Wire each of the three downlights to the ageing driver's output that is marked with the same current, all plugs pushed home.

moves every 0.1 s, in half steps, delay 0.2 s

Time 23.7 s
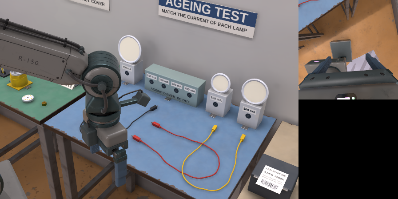C533 R475638395500600501555501416110e391554383

hold
B504500501
B516500503
B531500507
B545500510
B553501513
B557501513
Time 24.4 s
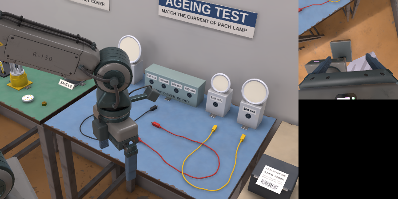C533 R484638403500600501556501417110e401554390

B555501512
B549500509
B538500508
B524500505
hold
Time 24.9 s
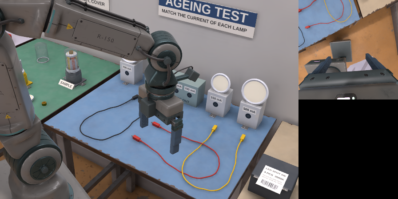C533 R507638423499600500560501420110e423554406

hold
B500500500
R505500506
R521502529499496496500
R542504564499492486500
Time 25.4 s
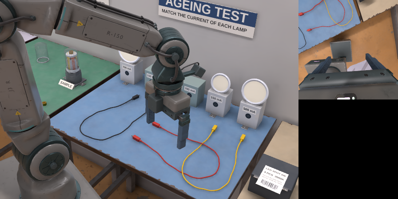C533 R509638425500600500560501420110e426554408

R564506608502488477500
R576512658506484472500
R572518703511480470500
R552526739520476468500
R523532761527474473500
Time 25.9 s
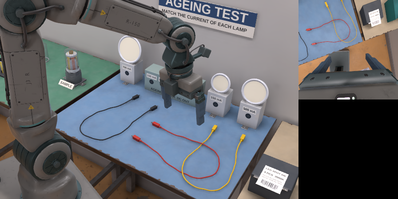C533 R525641459519598505568490428110e438554421

R489534760532474479500e550518586
R463534744535478486500e542522577
R446530705533482493500e532522567
R444522658526484497500
R456512601520490499500
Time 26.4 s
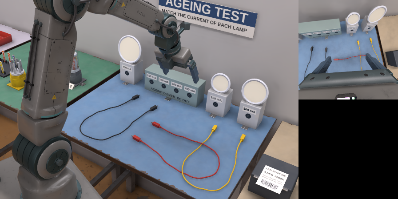C533 R521650523531589535581495441110e451559443

R476504546
R492500512
hold
hold
hold
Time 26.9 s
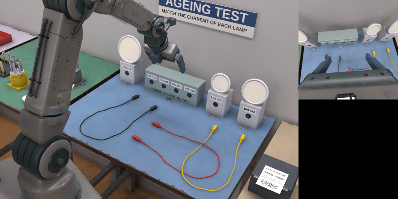C533 R515652537529585544583500444110e452561448

hold
R487518516498500501460
R470540533497502503460
R456562547495506504460
R448572553492510506460
R440580562489512506468
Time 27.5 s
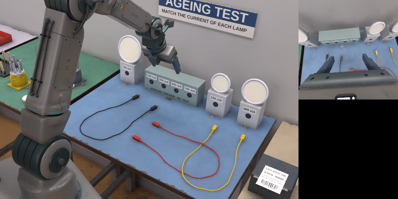C533 R511658542529586542582500443066e452563455

R435588566488512507500
R433590566489512509500
R439586564489512509500
R443576557491510508500
R451566551495508507500
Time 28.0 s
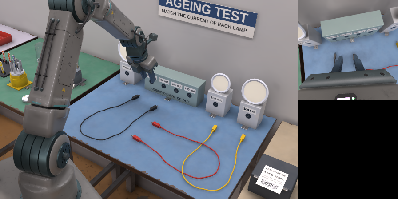C533 R494681559526592530575500434034e447577479

R462550539498504504500
R473536527498502501500
R485520513
R495506504
hold
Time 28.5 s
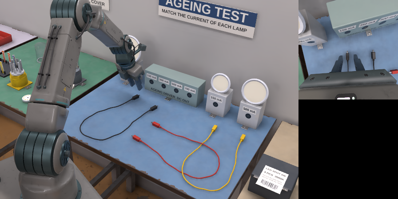C533 R484696570524594524572500430034e443587491

hold
R500522497500502500500
R502542496500504500500
R503548497500506500500
R503540497
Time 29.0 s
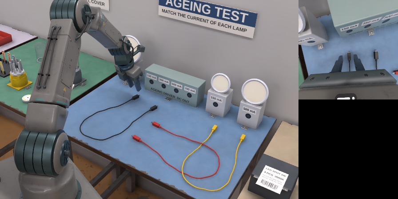C533 R484699569524594524571500430034e443590492

R500532497
R499524498
R498512501
hold
R500502500500500500466
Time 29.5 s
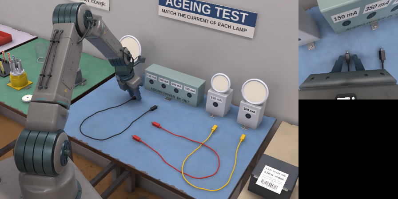C533 R484708569525594523569500428034e443594496

hold
hold
hold
hold
hold
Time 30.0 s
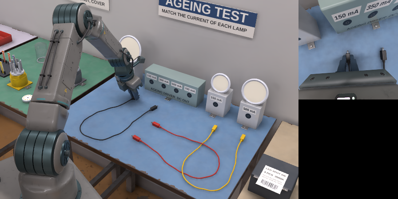C533 R484708569525594524569500428012e443594495

R502474499500498500500
R503442495500492500500
R507416486500482500500
R513418481500474500500
R530462501500474500500
R543510527498480501500
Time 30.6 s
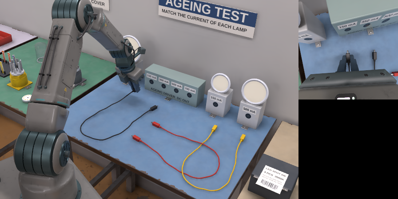C533 R485693567522594527578500437012e446584487

R542532541498488501500
R531526537
R514512520
R504504507
hold
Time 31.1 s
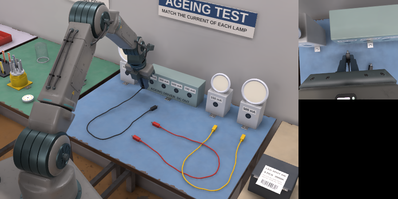C533 R494697574518594528584500445012e456591491

hold
R509500508
R516500516
R516500516
R510500515502500499500
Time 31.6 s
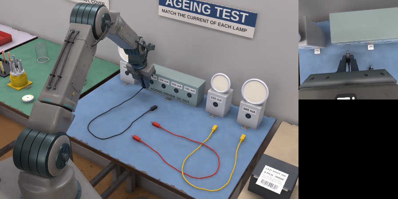C533 R495697576519594529584500445012e457593492

R507498515
R507500512
R509500514
R511498517
R512498521
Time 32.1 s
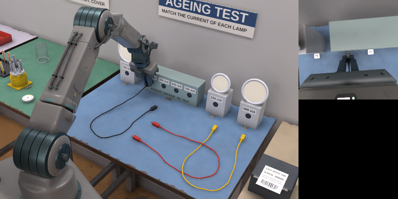C533 R498697579519594529584500445012e458596493

R512500521
R510500518
hold
hold
R505500509
R500500500
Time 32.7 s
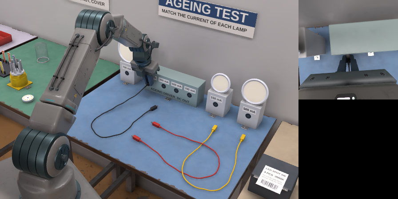C533 R498697581518594527583500445012e459598494

R499500498
hold
hold
R499498498500500500522
hold
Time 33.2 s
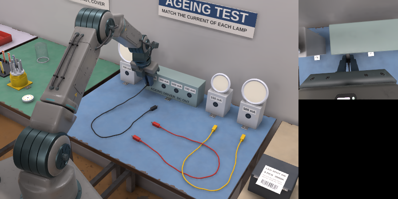C533 R498697581519594529584500445012e458596494

hold
R500500500
R499488493
R497466477
R499462449500504500500
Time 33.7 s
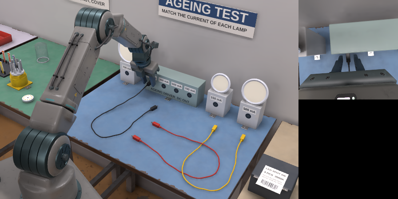C533 R498697580519594529584500445034e458595493

R508482418500512500500
R518504402498520501500
R522516404498524501500
R519520419498520501500
R514518439500514500500
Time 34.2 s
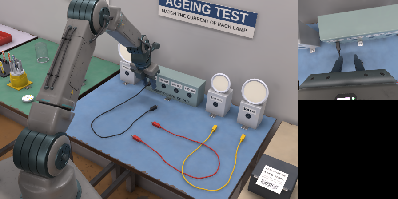C533 R500692562522594527577500437034e455583483

R509512461
R502506483
hold
hold
R502520499498502501500
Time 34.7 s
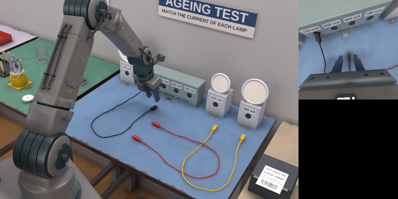C533 R503696550524594525572500430034e455580480

R500542497498504501500
R500550497500504500500
R500542497502504499500
R500532500
R500524500
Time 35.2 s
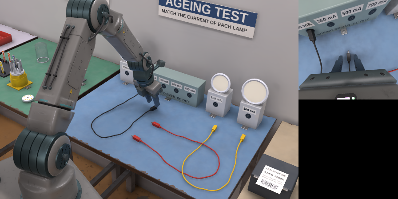C533 R503704550524594524570500428034e456585485

R500512500
hold
hold
R500502500498500501466
hold
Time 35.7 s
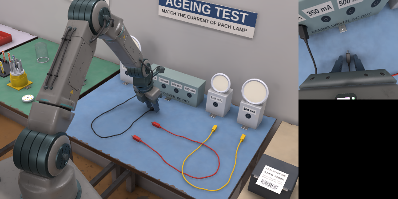C533 R503708550525594524569500428034e456587486

hold
hold
hold
hold
R506476495
R512450490499498498500
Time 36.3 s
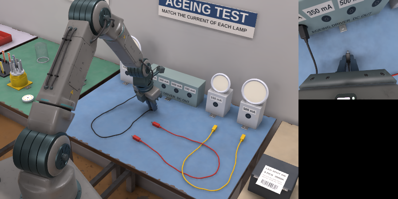C533 R503708550524594524569500428012e457587486

R526434478500496500500
R542434466500494500500
R563448448500490500500
R577464436500488500500
R585480430500488500500
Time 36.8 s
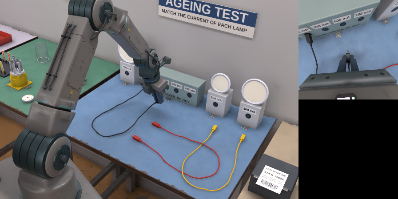C533 R512693542524594525573500431012e462578474

R588490430498488501500
R590498433498488501500
R595502439500488500500
R599510463500490500500
R597518492500490500500
